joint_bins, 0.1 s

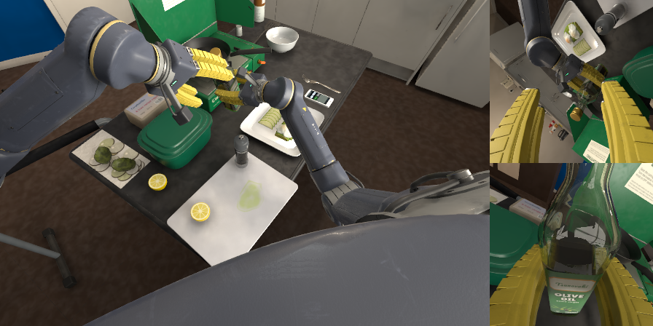R joints 19 18 -3 98 -143 58 -66, 726 -233 199, 81 50 -30, 58 -74 34, 59. L joints 69 16 -64 119 -148 89 -117, 526 -135 377, 31 -66 -68, 19 75 -64, 79. Camera 85 -28 732, 50 -22 -84, -40 -92 0

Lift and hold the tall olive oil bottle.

126 131 126 130 132 122 118 116 131 127 123 127 123 128 120 182
